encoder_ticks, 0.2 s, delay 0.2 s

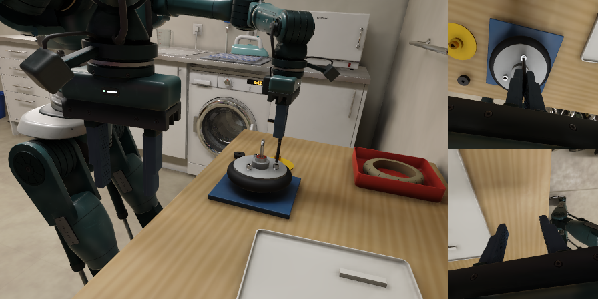R joints 47 97 -53 121 92 -84 115, 316 -431 193, -1 -1 -100, -100 0 1, 49. L joints 86 -2 -94 67 -92 85 -121, 484 -73 154, 0 -1 -100, -17 -99 1, 5. Torso joints 437. Base. Camera 477 -728 371, -15 91 -38, 98 19 6
2586,3155,1447,3423,3090,1095,3360,49,3025,2031,981,2811,1001,3010,673,5,437,0,0,2048

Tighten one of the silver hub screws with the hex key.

2586,3155,1447,3423,3090,1094,3360,49,3022,2021,985,2801,995,3013,1283,0,437,0,0,2048
